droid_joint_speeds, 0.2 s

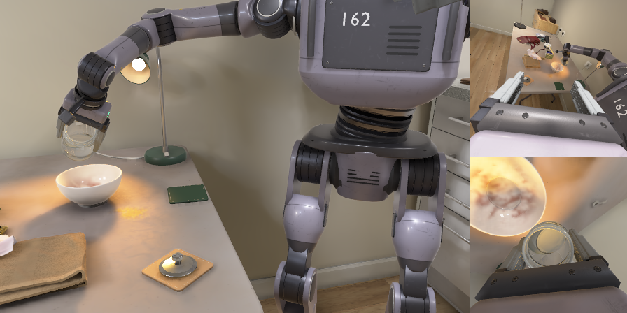R joints 29 85 -44 89 -125 92 -11, 313 -661 146, -23 -52 -83, 35 -84 42, 79. L joints 54 28 -21 127 -92 76 10, 373 44 456, 21 -92 -33, -95 -27 17, 94. Torso joints 383. Camera 1114 8 441, -89 -30 -34, -32 95 -1

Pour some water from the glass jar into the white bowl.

[-0.15, -0.05, -0.17, -0.25, -0.29, -0.20, -0.33, 0.27, 0.00, 0.00, 0.00, 0.00, 0.00, 0.00, 0.00, 0.00, 0.000]
